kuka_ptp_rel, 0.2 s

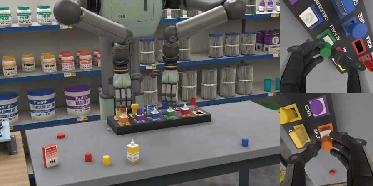R joints 87 22 -122 134 -66 -25 -152, 265 -107 120, 1 1 -100, 98 -18 0, 20, tips 0 -19 145, 23 16 146, 0 19 147, -23 14 146. L joints 83 27 -119 134 -70 -27 157, 266 121 116, 1 0 -100, -80 60 -1, 19, tips 0 17 145, 23 -13 146, 0 -20 147, -23 -13 146. Torso joints 913. Base. Camera 1869 -569 608, -92 31 -25, 33 94 -3

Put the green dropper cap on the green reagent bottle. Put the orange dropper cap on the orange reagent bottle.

R: PTP_REL {A1 -1.04, A2 -0.20, A3 -0.51, A4 -1.15, A5 0.57, A6 -0.84, A7 -0.97}
R: GRIP(5.1)
R: SET_thumb({thumb_x 0.0, thumb_y 1.9, thumb_z -0.2})
R: SET_middle({middle_x 0.0, middle_y -2.0, middle_z -0.8})
L: PTP_REL {A1 -1.04, A2 0.25, A3 -0.58, A4 -0.99, A5 0.75, A6 -1.06, A7 -1.35}
L: GRIP(4.4)
L: SET_thumb({thumb_x 0.0, thumb_y 1.0, thumb_z 1.0})
L: SET_index({index_x 0.0, index_y -2.0, index_z -0.1})
